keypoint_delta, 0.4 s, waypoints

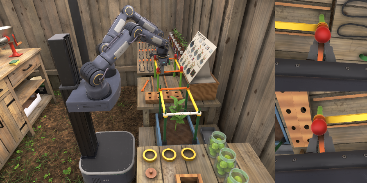R 158 629 1268, 0 100 0, 0 0 100, 12. L 158 628 1527, 0 100 0, 0 0 100, 12. Base. Camera 1561, -3 53 85, 100 6 0

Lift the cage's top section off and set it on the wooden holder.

R499513499500499513500499489 L499513500501500488501501512 B500500500
